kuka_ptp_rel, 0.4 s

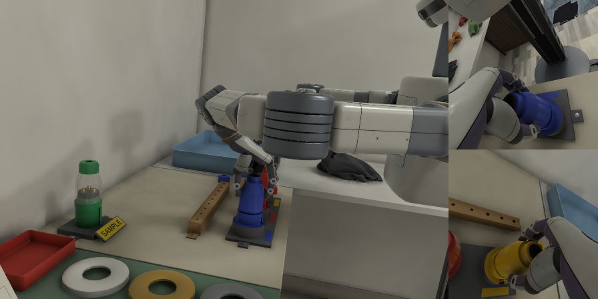R joints 89 42 -92 134 54 -104 113, 448 -147 892, 0 0 -100, 91 -42 0, 51, tips 15 13 124, 23 80 125, 6 79 125, -10 43 56, -22 41 51. L joints 90 31 -92 91 127 -93 -98, 451 94 891, 0 0 -100, 92 39 0, 51, tips 17 -13 125, 24 -78 125, 7 -79 125, -10 -43 56, -22 -42 51. Torso joints 601. Camera 374 938 1171, 17 -96 -21, -98 -20 9

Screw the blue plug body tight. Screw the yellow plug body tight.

R: PTP_REL {A1 4.72, A2 5.35, A3 -5.47, A4 2.65, A5 -2.11, A6 12.87, A7 -11.78}
R: GRIP(61.2)
R: SET_thumb({thumb_x -1.3, thumb_y -13.2, thumb_z 0.5})
R: SET_index({index_x 0.4, index_y 9.7, index_z 0.4})
R: SET_middle({middle_x -0.1, middle_y 8.8, middle_z 0.6})
L: PTP_REL {A1 0.57, A2 4.01, A3 -1.08, A4 3.33, A5 0.94, A6 8.40, A7 9.95}
L: GRIP(60.5)
L: SET_thumb({thumb_x 1.2, thumb_y 18.5, thumb_z 1.5})
L: SET_index({index_x 1.0, index_y -12.4, index_z 0.9})
L: SET_middle({middle_x 0.2, middle_y -11.2, middle_z 1.0})
SET_torso({t1 1.8})
